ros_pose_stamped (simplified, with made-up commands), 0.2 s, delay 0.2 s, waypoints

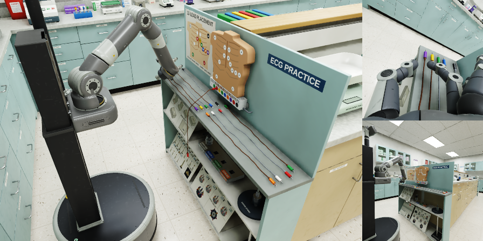R 598 459 816, 17 87 -46, 91 4 42, 21, tips 0 -23 176, 30 125 156, 0 21 178, -30 125 157. Base. Camera 5 -1159 1580, 33 76 -56, 91 -42 -2
pose: {position: {x: 0.5983, y: 0.4590, z: 0.8159}, orientation: {x: -0.509, y: -0.684, z: -0.472, w: 0.223}}
gripper: {position: 0.0211}
thumb: {thumb_x: 0.0000, thumb_y: -0.0233, thumb_z: 0.1756}
index: {index_x: 0.0303, index_y: 0.1251, index_z: 0.1563}
middle: {middle_x: 0.0000, middle_y: 0.0211, middle_z: 0.1776}
ring: {ring_x: -0.0303, ring_y: 0.1250, ring_z: 0.1568}
base: {forward: 0.0000, left: 0.0000, turn_left: 0.000}

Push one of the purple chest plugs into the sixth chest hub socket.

pose: {position: {x: 0.5997, y: 0.4668, z: 0.8138}, orientation: {x: -0.509, y: -0.684, z: -0.471, w: 0.224}}
gripper: {position: 0.0334}
thumb: {thumb_x: 0.0000, thumb_y: -0.0323, thumb_z: 0.1756}
middle: {middle_x: 0.0000, middle_y: 0.0301, middle_z: 0.1776}
ring: {ring_x: -0.0303, ring_y: 0.1265, ring_z: 0.1553}
base: {forward: 0.0000, left: 0.0000, turn_left: 0.001}
